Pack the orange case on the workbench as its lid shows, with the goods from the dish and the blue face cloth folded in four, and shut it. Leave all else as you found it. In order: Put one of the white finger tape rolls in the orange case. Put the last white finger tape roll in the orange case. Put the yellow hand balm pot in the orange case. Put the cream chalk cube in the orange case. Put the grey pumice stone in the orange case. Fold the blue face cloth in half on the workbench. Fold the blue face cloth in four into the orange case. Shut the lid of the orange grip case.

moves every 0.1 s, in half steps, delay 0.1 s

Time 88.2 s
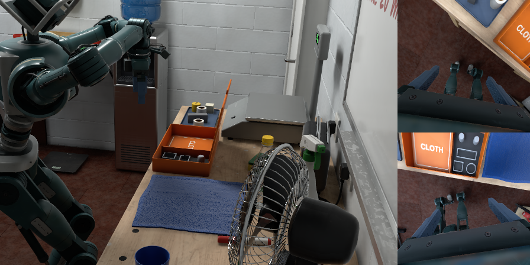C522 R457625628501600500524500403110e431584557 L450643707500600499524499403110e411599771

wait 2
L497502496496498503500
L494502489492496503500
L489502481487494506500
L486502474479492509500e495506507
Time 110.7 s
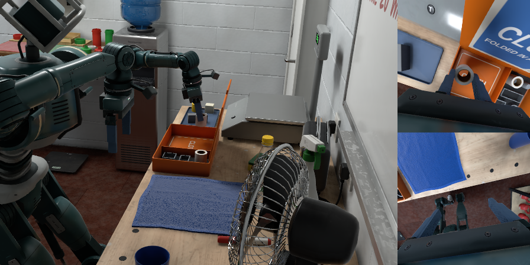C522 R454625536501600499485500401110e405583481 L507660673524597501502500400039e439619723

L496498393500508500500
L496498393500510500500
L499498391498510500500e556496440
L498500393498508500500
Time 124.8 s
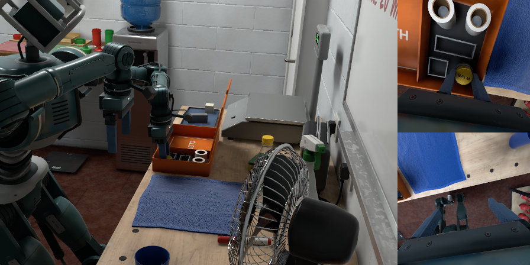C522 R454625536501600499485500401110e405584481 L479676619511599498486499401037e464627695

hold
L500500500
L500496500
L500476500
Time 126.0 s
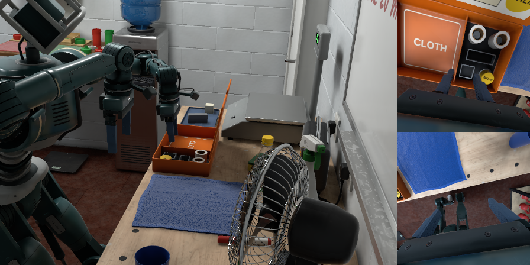C522 R454625536501600499486500401110e405584481 L485664640512599498486500401050e453620711

L530502607500502500500
L532500609
L532500609
L532500609
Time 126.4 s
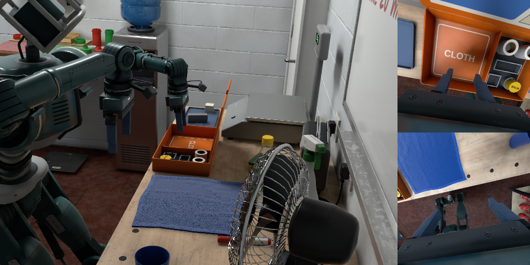C522 R454625536501600500485500401110e405584481 L492664663512599498485499401050e439619723

L532500607500500498500
L532500607
L530500609
L530500609
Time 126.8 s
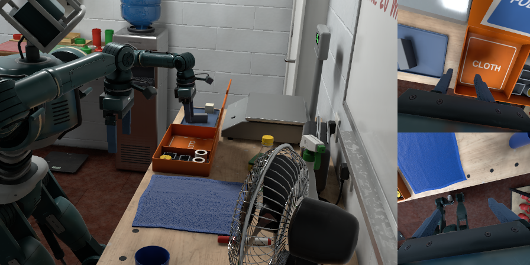C522 R454625536501600500485500401110e405584481 L498664686513599497485499401050e429619729

L532500609502502498500
L532500607
L530502607e500494502
L530504607e507494497
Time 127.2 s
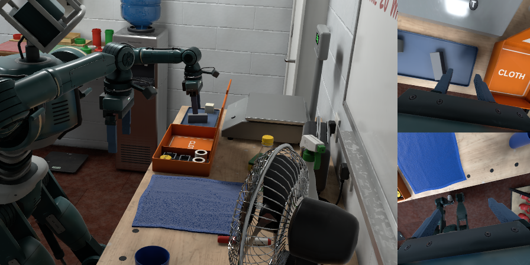C522 R454625536501600499485500401110e405584481 L505664709513599498484500401050e426619731

L532504607
L532506607
L533506605
L530508597
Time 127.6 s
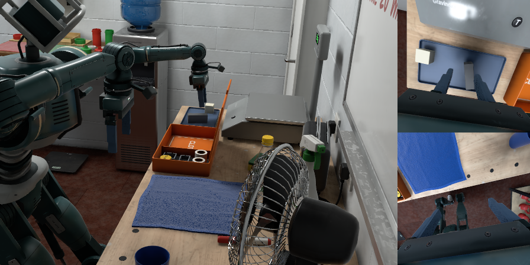C522 R454625536501600499485500401110e405583481 L512665732513599497484500401050e429618729

L528506588
L523504573
L519504555
L515502542
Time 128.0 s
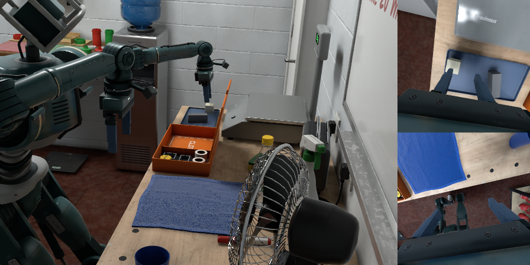C522 R454625536501600499485500401110e405583481 L517667751513599497484499401050e441618722

L511500525
L505500507
hold
hold
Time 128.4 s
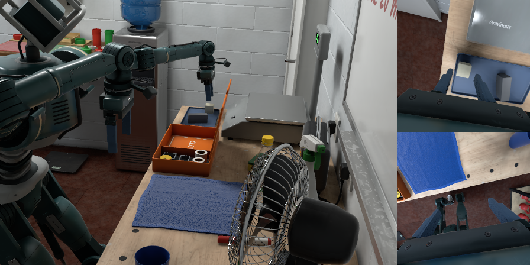C522 R454625536501600499485500401110e405583481 L519667757514599497484500401050e451616714

hold
hold
hold
L502512498
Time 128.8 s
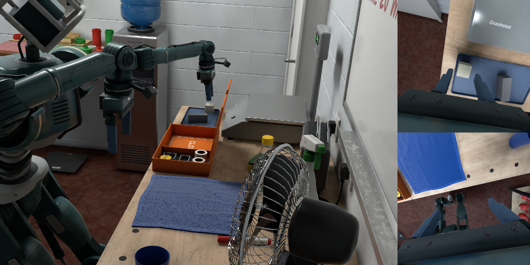C522 R454625536501600499485500401110e405583481 L519667757514599498484500401050e450616714

L502526498
L500534498
L500534498
L500532498
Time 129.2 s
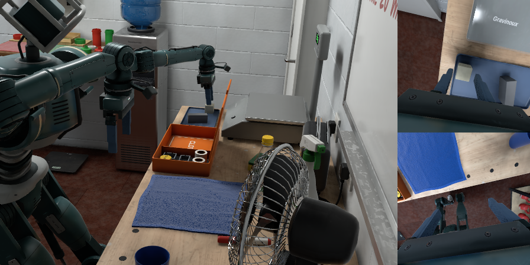C522 R454625536501600499485500401110e405583481 L519673757513599498484500401050e450618714

L500526500
L500514500500502500500
hold
hold
